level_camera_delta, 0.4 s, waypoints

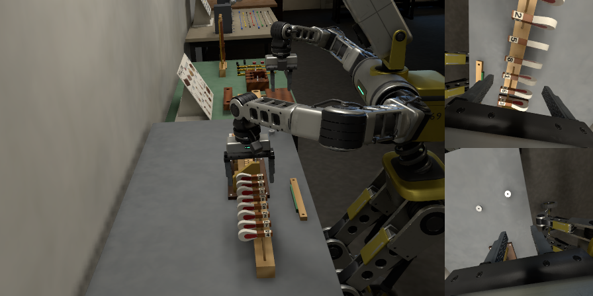R 188 520 1566, -1 100 0, 100 1 -1, 48. L 42 592 1024, 4 100 -1, -100 4 2, 100. Base. Camera 1522, -3 43 90, 100 6 0

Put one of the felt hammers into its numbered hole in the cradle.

R500500501500500500500 L500507501 B500500500
